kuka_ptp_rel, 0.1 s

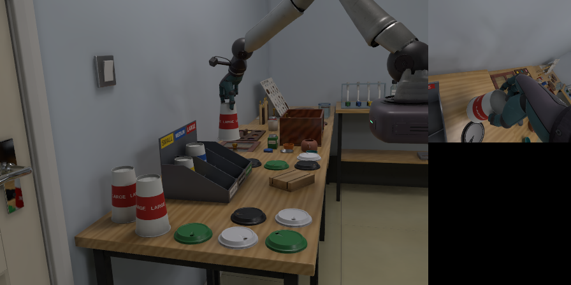R joints 25 44 8 80 -48 32 66, 652 -254 230, 0 0 -100, 65 -76 0, 38, tips 15 10 124, 15 82 125, 6 43 72, -10 41 64, -21 40 58. Torso joints 762. Base. Camera 229 1168 427, 31 -92 -22, -95 -31 -5

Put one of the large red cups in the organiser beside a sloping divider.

PTP_REL {A1 -2.22, A2 -0.72, A3 -0.16, A4 0.59, A5 -0.43, A6 1.22, A7 2.13}
GRIP(36.2)
